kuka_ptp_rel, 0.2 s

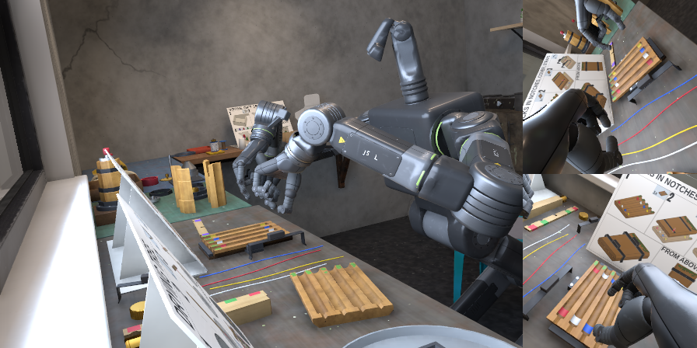R joints 82 35 -49 116 63 -91 60, 498 -67 124, -7 27 -96, 97 22 -1, 30, tips 15 15 125, 15 77 125, 6 43 73, -10 40 65, -21 39 59. L joints 83 54 -50 107 92 -71 -32, 532 184 131, 34 -1 -94, -24 96 -10, 6, tips 17 -31 106, 18 -61 107, 6 -43 74, -10 -40 66, -21 -39 59. Torso joints 171. Base. Camera 793 1083 390, -26 -95 -18, -95 28 -12

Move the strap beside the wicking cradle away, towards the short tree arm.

R: PTP_REL {A1 2.22, A2 -7.97, A3 -4.69, A4 -1.92, A5 -5.90, A6 -3.62, A7 6.72}
R: GRIP(34.7)
L: PTP_REL {A1 -1.10, A2 -2.51, A3 -1.74, A4 -2.59, A5 -0.18, A6 -1.21, A7 -0.55}
L: GRIP(5.9)
L: SET_thumb({thumb_x 0.7, thumb_y -1.8, thumb_z 1.4})
L: SET_index({index_x -0.8, index_y -4.4, index_z 2.3})
L: SET_middle({middle_x -0.3, middle_y -1.1, middle_z 0.2})
L: SET_ring({ring_x 0.0, ring_y 0.0, ring_z 1.0})
L: SET_little({little_x 0.0, little_y 0.0, little_z 2.0})
